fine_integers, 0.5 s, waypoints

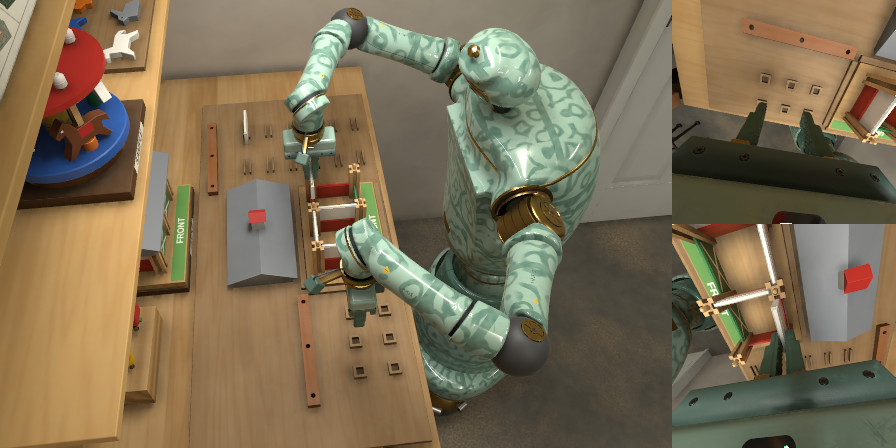R 498 -32 190, 0 0 -100, 100 0 0, 7. L 441 339 204, 1 0 -100, -1 -100 0, 46. Base. Camera 540 874 1193, -7 -60 -80, -99 11 0
49817,-3169,18966,-22249,-22166,-63,670,44134,33851,20412,-31382,96,-106,4641,0,0,0

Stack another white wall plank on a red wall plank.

49846,-3116,17809,-22254,-22160,-57,0,44130,33852,20416,-31381,95,-108,4641,-1,0,0
